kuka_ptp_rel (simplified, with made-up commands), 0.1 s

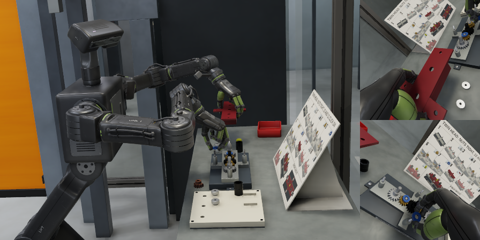R joints 87 20 -81 117 53 -100 90, 438 0 104, 0 1 -100, 100 1 0, 15, tips 15 32 124, 23 63 126, 6 61 124, -10 42 56, -22 41 51. L joints 80 72 -66 104 91 -68 -1, 487 317 132, -1 0 -100, -84 54 1, 62, tips 15 -10 124, 24 -92 125, 7 -82 125, -10 -43 56, -22 -42 51. Torso joints 392. Base. Camera 525 -1689 703, -12 95 -28, 99 10 -7

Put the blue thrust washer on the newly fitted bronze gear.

R: PTP_REL {A1 -0.04, A2 1.56, A3 0.35, A4 -1.68, A5 -0.04, A6 1.72, A7 -2.76}
R: GRIP(0.6)
L: GRIP(47.2)
